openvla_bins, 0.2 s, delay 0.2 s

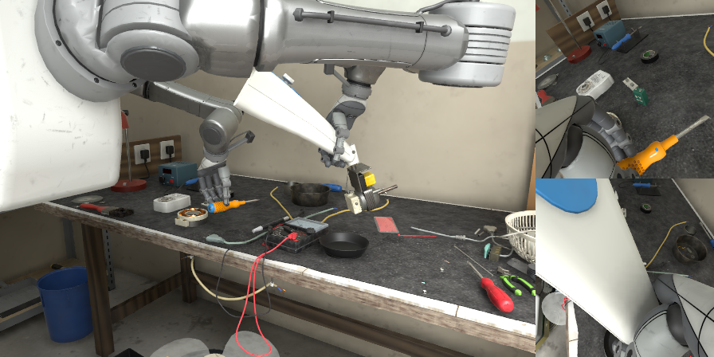R 149 -40 893, -6 97 -25, -30 22 93, 3, tips 18 43 130, 25 66 133, 6 59 131, -11 66 129. L -125 61 1120, 21 95 22, 57 6 -82, 16, tips 16 -33 134, 25 -63 135, 7 -67 135, -11 -66 130. Camera 389, -1 -98 -22

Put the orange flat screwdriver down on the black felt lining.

128 128 128 128 128 128 0 128 128 129 128 128 128 128 128 128 128 128 128 130 143 135 135 128 127 3 128 128 128 128 128 128 128 128 128 128 127 129
